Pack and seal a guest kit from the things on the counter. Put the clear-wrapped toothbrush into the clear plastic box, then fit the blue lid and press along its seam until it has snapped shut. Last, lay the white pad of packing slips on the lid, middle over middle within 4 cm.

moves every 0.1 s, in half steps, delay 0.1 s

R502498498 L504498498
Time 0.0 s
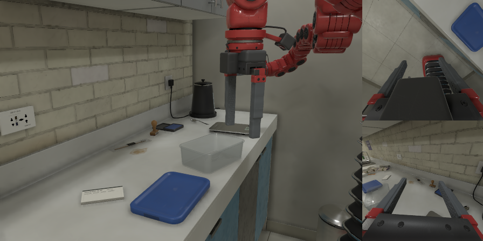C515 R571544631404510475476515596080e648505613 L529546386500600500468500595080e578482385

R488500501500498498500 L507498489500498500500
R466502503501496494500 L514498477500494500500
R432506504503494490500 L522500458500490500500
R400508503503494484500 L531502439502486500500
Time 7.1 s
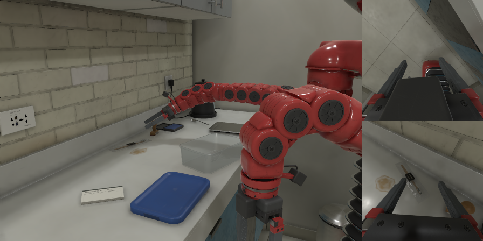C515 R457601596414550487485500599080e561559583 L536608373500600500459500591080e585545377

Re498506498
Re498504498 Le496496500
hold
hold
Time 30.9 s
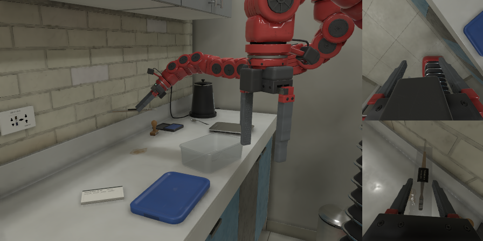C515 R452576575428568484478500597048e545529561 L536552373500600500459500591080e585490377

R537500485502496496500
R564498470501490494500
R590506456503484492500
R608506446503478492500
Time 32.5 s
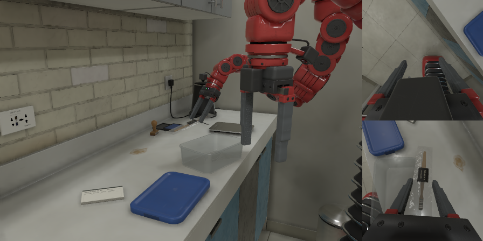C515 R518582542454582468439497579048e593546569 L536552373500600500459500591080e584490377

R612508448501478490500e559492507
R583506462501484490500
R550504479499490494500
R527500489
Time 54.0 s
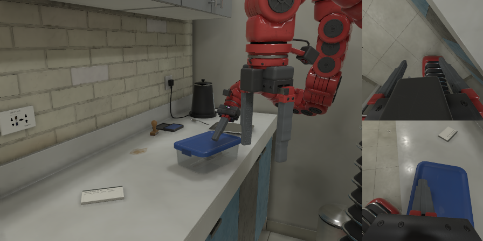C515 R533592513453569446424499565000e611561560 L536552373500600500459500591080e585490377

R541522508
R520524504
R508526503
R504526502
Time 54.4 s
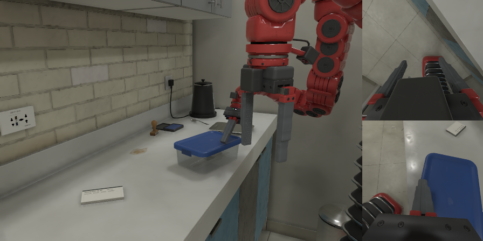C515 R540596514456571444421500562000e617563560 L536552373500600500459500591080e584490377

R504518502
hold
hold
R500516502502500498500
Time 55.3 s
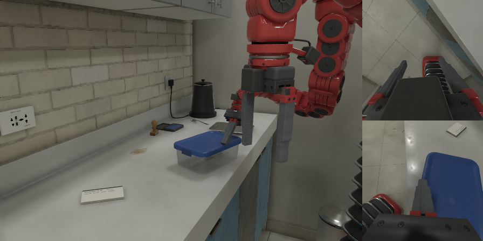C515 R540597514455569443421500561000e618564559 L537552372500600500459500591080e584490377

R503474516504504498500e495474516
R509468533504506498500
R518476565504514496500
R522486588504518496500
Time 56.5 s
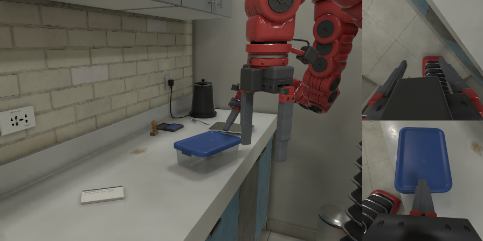C515 R547593547449576459438500578000e629557569 L536552373500600500459500591080e584490377

R503526506
R502524502
R502516502
hold
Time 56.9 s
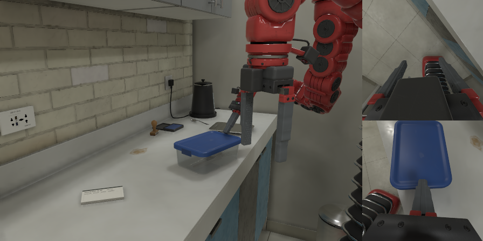C515 R547597548448576461439500579000e630559568 L536552373500600500459500591080e584490377

hold
hold
hold
hold
R502498500e496488504
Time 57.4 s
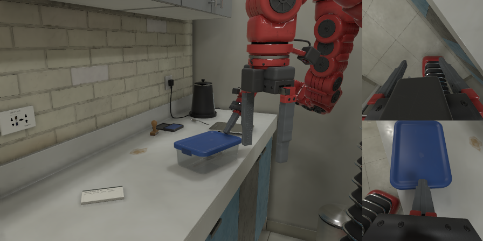C515 R547597549447575461439499580000e630559567 L536552372500600501459500591080e584490377

R498482500502500496529
R486472497500498498500
R467468493500496500500
R441476487498494502500
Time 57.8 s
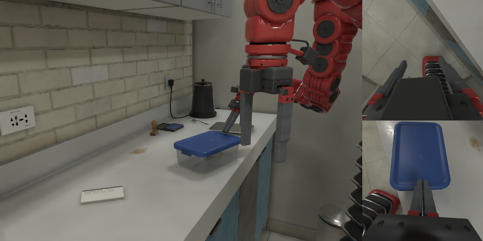C515 R546595548449576461439500579009e629557569 L536552373500600500459500591080e584490377

R416486482498492502500
R398494477498490502500
R387496476498488502500
R385496476500488502500
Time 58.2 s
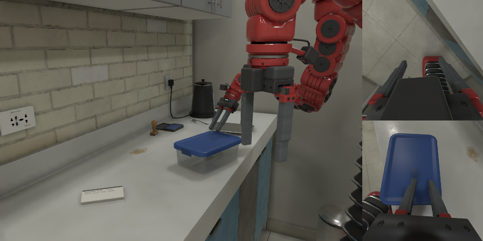C515 R530593545450575456434501576029e611557570 L536552373500600500459500591080e584490377

R391498476500490502500
R414504478500492502500
R438512486
R467522491502498502500
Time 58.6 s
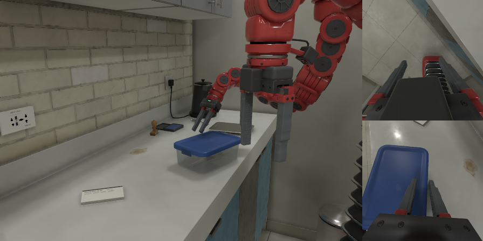C515 R514593542453574453430501572029e594558568 L536552373500600500459500591080e585490377

R486528497
R498522500502500502500
hold
hold
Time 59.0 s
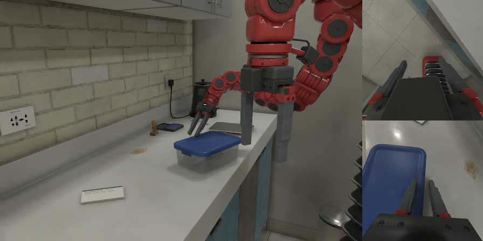C515 R512597542452574453430500571029e593560566 L536552373500600500459500591080e585490377

R502500500500500500471
hold
hold
hold
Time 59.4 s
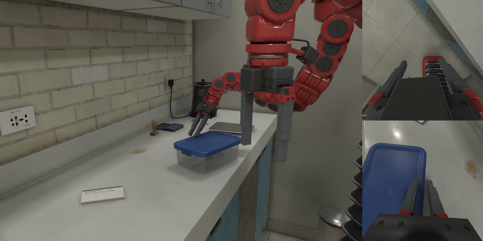C515 R512598542452574453430500571014e593560566 L536552373500600500459500591080e585490377

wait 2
R502500500
R502508500
R502518500
R502520500
hold
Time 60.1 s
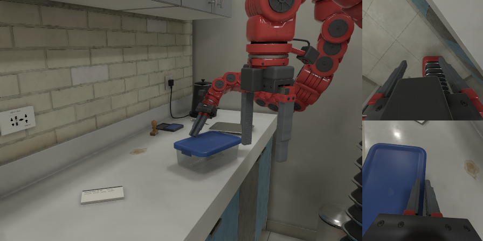C515 R512598542451573453430500571011e593560566 L537551373500600500459500591080e584490377

hold
hold
hold
hold
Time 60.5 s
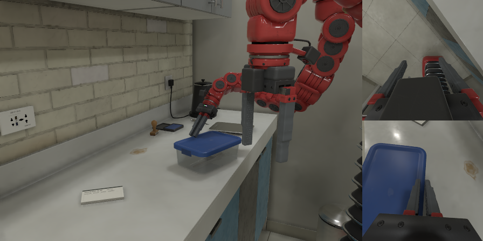C515 R512598542451573452430499571011e593561566 L537552373500600500459500591080e584490377

R502510500
R502500500
R502492500
R502484500
R502482500500500500500
hold
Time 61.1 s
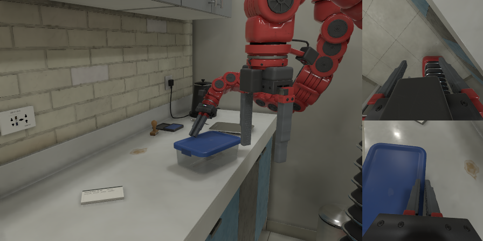C515 R512597542452574453430500571011e592559566 L536552373500600500459500591080e584490377

hold
R504494500
hold
hold
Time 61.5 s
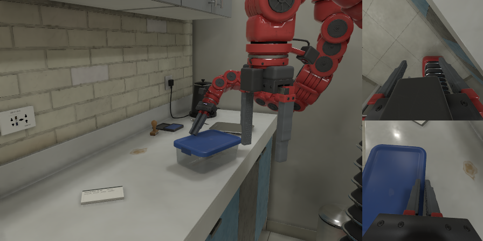C515 R512596542452574453430500571011e593559566 L536552373500600500459500591080e585490377

R502502500
R502508500500500500518
R502508500
hold
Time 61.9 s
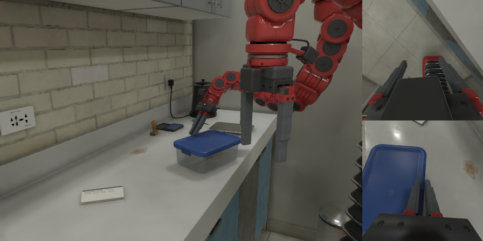C515 R512597542452574453430500571011e593559566 L536552373500600500459500591080e585490377

hold
hold
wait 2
R504490500
R504482500
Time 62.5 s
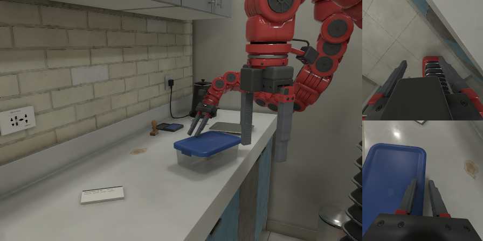C515 R512597542452574453430500571029e593560566 L536552373500600500459500591080e585490377

R502470500
R502462500
R502462500
R502468500
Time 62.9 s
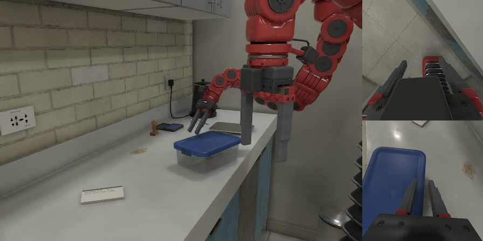C515 R512593542452574453430500571029e592558567 L536552373500600500459500591080e585490377

R502478500
hold
hold
hold
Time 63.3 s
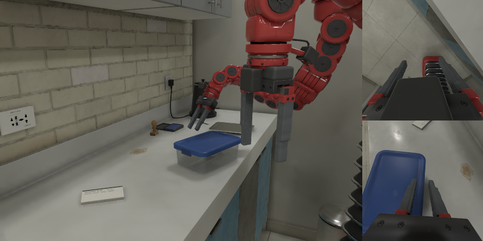C515 R513590542452574453430500571029e592556568 L536552373500600500459500591080e585490377

hold
R476490502498504504540
R446480505497510508540
R408468508495516512540
R382460509493522517540
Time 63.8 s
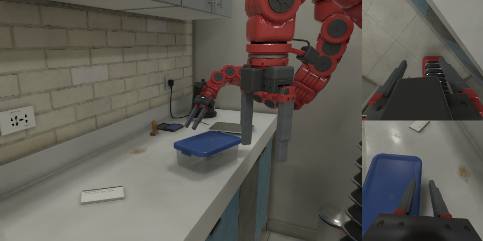C515 R508588542449572453432499573039e590556568 L536552373500600500459500591080e585490377

R366456504492526519534
R359454499492528519500
R355450491492528521500
R356454485492528519500
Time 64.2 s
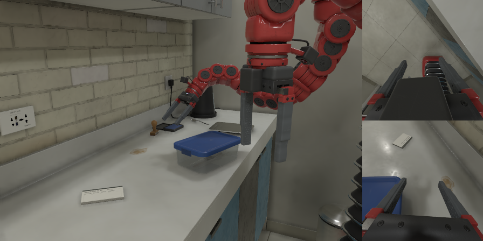C515 R483581543436564458443498582080e573553562 L536552373500600500459500591080e585490377

R357456475492530519500
R360462463491530517500
R365468446491530515500
R371474433493530515500
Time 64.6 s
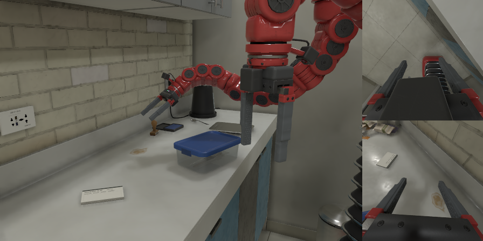C515 R463576539426557463455498589080e562550554 L536552373500600500459500591080e585490377

R386486416493530511500
R399496401493528509500
R415506385495524507500
R432516374496520504500e453486364
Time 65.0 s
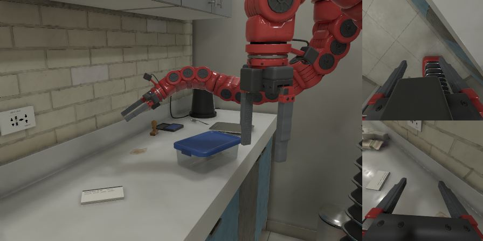C515 R442574524418551473469501595080e547547534 L536552373500600500459500591080e585490377

R452526366498516500500e466490367
R467528362500514500500e476490366
R485534359502510498500
R497534356502506498500
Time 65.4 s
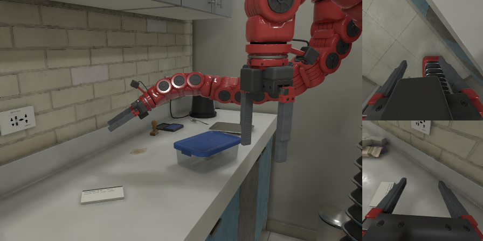C515 R435578506417550478476503597080e543546519 L536552373500600500459500591080e585490377

R511536356504504496500e500480365
R521540357504502496500e503468361
R531540357505500493500
R540540364505500493500
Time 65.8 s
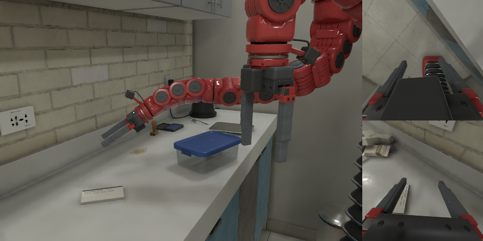C515 R436585480418553479477502597080e543543494 L536552373500600500459500591080e585490377

R540532384505498493500
R534526411506498495500
R523514446
hold
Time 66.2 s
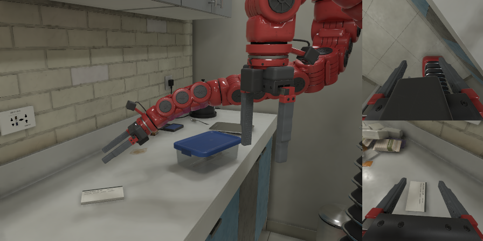C515 R441589465419555479475500597080e545540482 L536552372500600500459500591080e585490377

hold
R504500500
hold
hold
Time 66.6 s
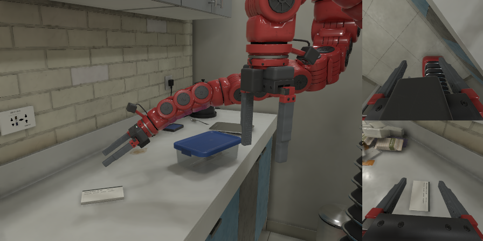C515 R442590463419555480475500597080e546539479 L536552373500600500459500591080e585490377

R502502502 L502502502
R502514502e494518501 L502514502e494518501
R502534504e494536503 L502534502e494536501
R502552504e494552503 L502552502e496550500
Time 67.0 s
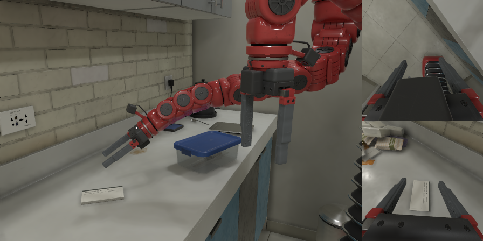C515 R442592462419556480476500597080e546539479 L536553372500600500459500591080e585491377

R502558502e494558503 L502558502e496556500
R504552502e494552501 L502552502e498552502
R504548500e496550498 L502548504e496550500
R504538500e496542496 L504538504e496546500
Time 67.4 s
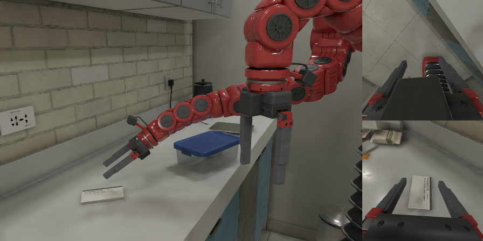C515 R442601463419556480476500597080e545548479 L536562372500600500459500591080e585499377

Re496530496 L502524502
L502510502
hold
hold
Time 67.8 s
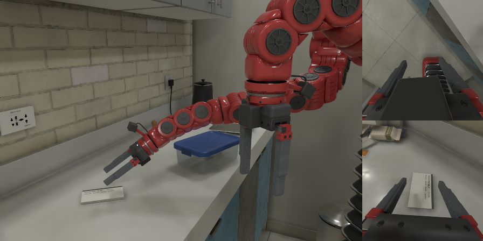C515 R442605462419556480475500597080e546554479 L536566373500600500459500591080e585505377

hold
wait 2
R496530500508500501500
R490560497518500502500
R488570495520500504500
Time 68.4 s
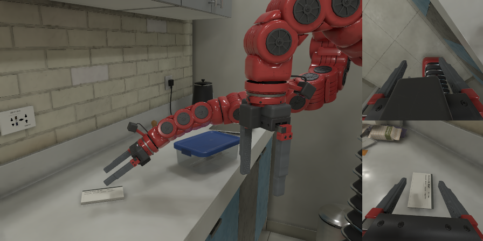C515 R441606463419556480476499597080e545554479 L536566373500600500459500591080e585505377

R493560495
R500536498
R502518502
R505508508
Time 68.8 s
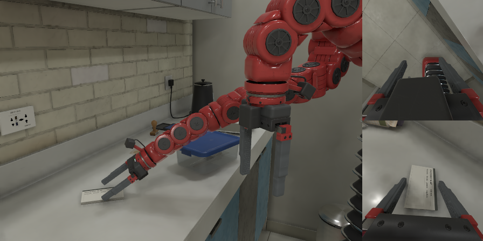C515 R439617461418556485476490596080e539554478 L536566372500600500459500591080e585505377

R503502510496500498500
R503502510490500497500
R503504510482500496500e511548531
R505504506482500496500e509546529
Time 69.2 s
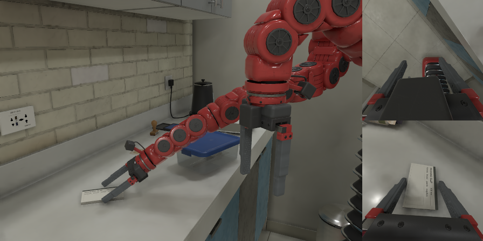C515 R439618463419556484476493597080e539557480 L536566373500600500459500591080e585505377

hold
hold
R506500503
hold
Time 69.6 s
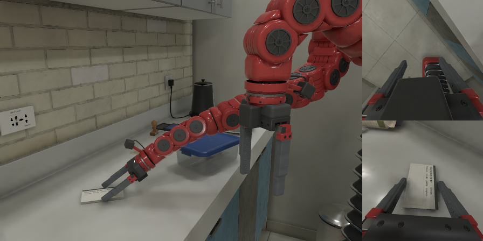C515 R439619463420556480476500597080e540561482 L536566373500600500459500591080e585505377

hold
R504496502498500500489
hold
hold
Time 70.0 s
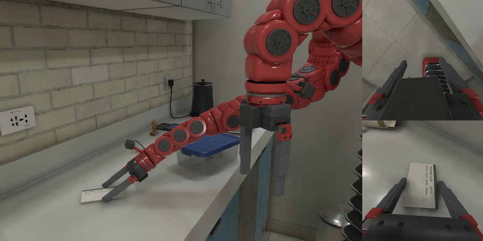C515 R439619463420556480476500597080e541562483 L536566373500600500459500591080e585505377

hold
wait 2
R502496502500500500490
hold
R504492502 L502494502
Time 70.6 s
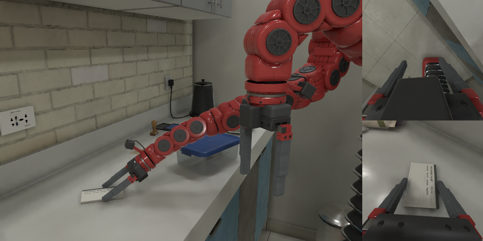C515 R439619463420556480476500597075e540562483 L536566373500600500459500591080e585505377

R504482502e496482500 L502482502e494484501
R506466501e496468500 L502466502e494468501
R504448504e494448501 L502450502e494450501
R504434504e498438498 L502436502e494436501
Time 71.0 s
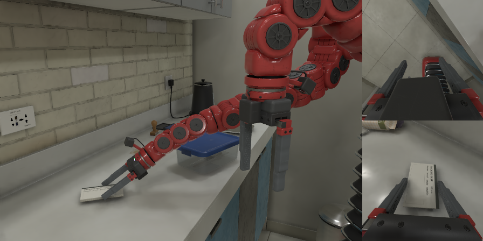C515 R439615463420556480476500597075e541558483 L536562373500600500459500591080e585501377

R504434502e498440498 L504436502e494436501
R504436500e498442498 L502438500e494438501
R504442500e496442498 L502442502e494442501
R504446502e496444500 L502446502e494446501
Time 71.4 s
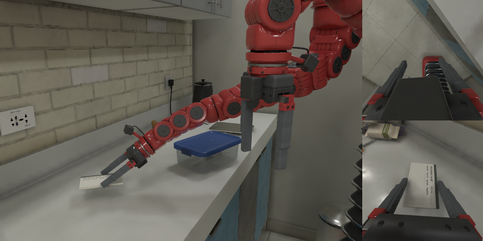C515 R439607463420556480476500597075e541551483 L536554373500600500459500591080e585493377

R504446502e496444500 L502446502e496446500
R504444502e496444500 L502446502e494446501
R504444502e496444500 L502446502e494446501
R504446502e494446501 L502448502e494448501
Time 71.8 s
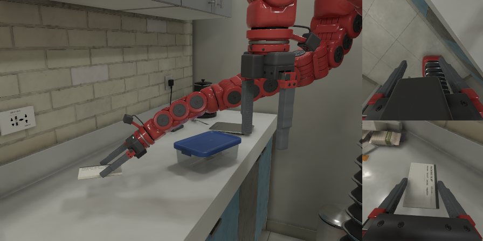C515 R439598463420556480476500597075e541543483 L536545373500600500459500591080e585485377

R504448502e494446501 L502448502e494450501
R504448502e494446501 L502448502e494450501
R504448502e494446501 L504450502e494450501
R504454502e492448503 L504456502e494458501
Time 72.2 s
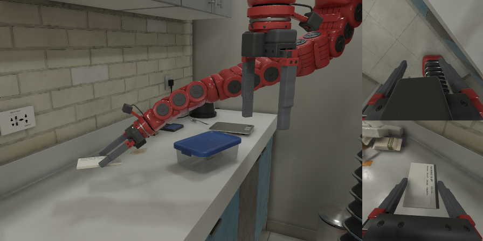C515 R439589463420556480476500597075e541533483 L536536373500600500459500591080e585475377

R504468502e492460505 L504470502e494470501
Re492476505
hold
R504496504
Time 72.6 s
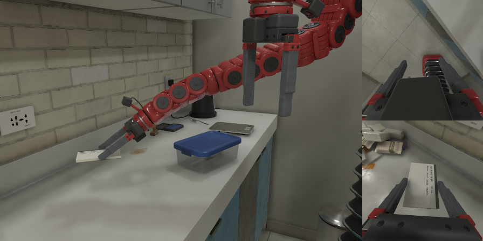C515 R439586463420556480476500597075e540528483 L536533373500600500459500591080e585471377

hold
hold
R508496503
R524498518500498500500e521520508
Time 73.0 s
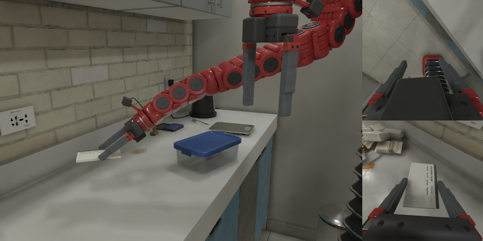C515 R439586463420556480476500597075e541529483 L536533373500600500459500591080e585471377

R541498532500494500500e545542528
R561494549500490502500e563558554
R573494556500486502500
R584492559500484502500
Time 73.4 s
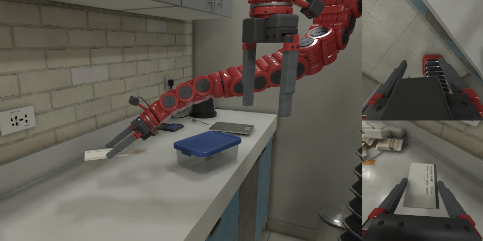C515 R445586468421557478473500596075e547534487 L536533372500600501459500591080e585471377

R590494562500482502500
R596498564498480500500
R604502567498480500500 L502498502
R611508574498478498500
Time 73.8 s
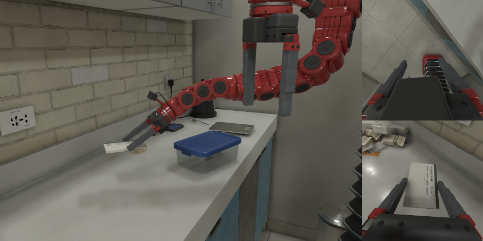C515 R458584479421555472466499594075e559542506 L536533373500600501459500591080e585471377

R616510578498478496500e579536641 Le496498498
R618510580498478496500e584542625
R614500582496478498500e589536612
R610494582496478500500 L502498500
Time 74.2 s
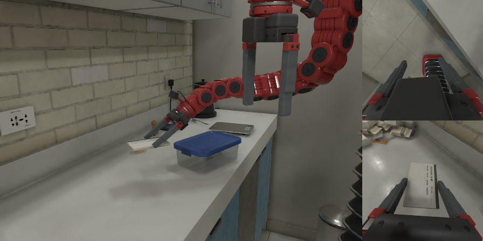C515 R476586490425556464456499590075e573547530 L536533373500600500459500591080e585471377

R610496582496480498500
R610496584498480500500
R608496585498480500500
R608496585498480500500
